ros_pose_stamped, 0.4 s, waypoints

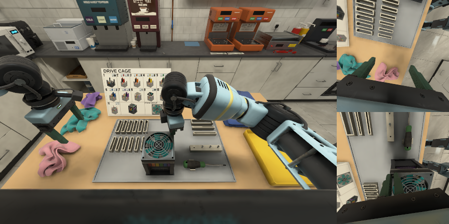R 392 -15 190, 1 1 -100, -98 -20 -1, 8. L 366 347 244, 0 1 -100, -100 1 0, 93. Base. Head 0 46. Camera 116 0 587, 69 0 -72, 0 -100 0
right_pose: {position: {x: 0.3922, y: -0.0151, z: 0.1902}, orientation: {x: -0.775, y: 0.632, z: 0.000, w: 0.005}}
right_gripper: {position: 0.0078}
left_pose: {position: {x: 0.3663, y: 0.3472, z: 0.2445}, orientation: {x: -0.704, y: 0.710, z: 0.004, w: 0.002}}
left_gripper: {position: 0.0931}
base: {forward: 0.0000, left: 0.0000, turn_left: 0.000}
head: {pan: 0.002, tilt: 0.803}

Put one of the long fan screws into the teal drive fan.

right_pose: {position: {x: 0.3923, y: -0.0150, z: 0.1892}, orientation: {x: -0.764, y: 0.646, z: 0.000, w: 0.005}}
right_gripper: {position: 0.0178}
head: {pan: 0.004, tilt: 0.803}
